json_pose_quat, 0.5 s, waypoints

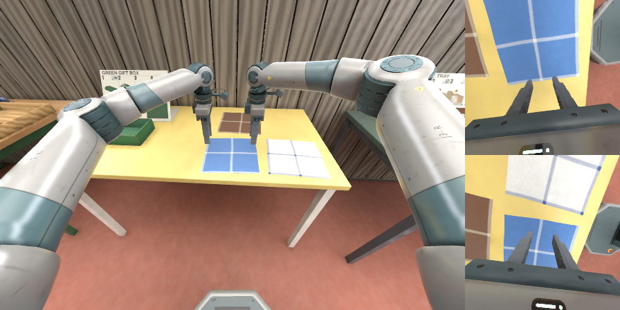R 715 -94 101, -1 0 -100, -100 1 1, 50. L 720 109 100, 0 0 -100, -100 1 0, 50. Base. Head 0 41. Camera 141 0 507, 75 0 -66, 0 -100 0
{"right": {"position": [0.715, -0.094, 0.101], "rotation": [0.003, 0.702, -0.712, -0.002], "gripper": 0.050}, "left": {"position": [0.720, 0.109, 0.100], "rotation": [0.001, -0.704, 0.711, 0.002], "gripper": 0.050}, "base": [0.000, 0.000, 0.000], "head": [-0.002, 0.722]}

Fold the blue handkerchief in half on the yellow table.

{"right": {"position": [0.717, -0.090, 0.013], "rotation": [0.000, 0.700, -0.714, 0.000]}, "left": {"position": [0.721, 0.110, 0.012], "rotation": [-0.002, -0.699, 0.715, -0.001]}, "head": [-0.005, 0.722]}
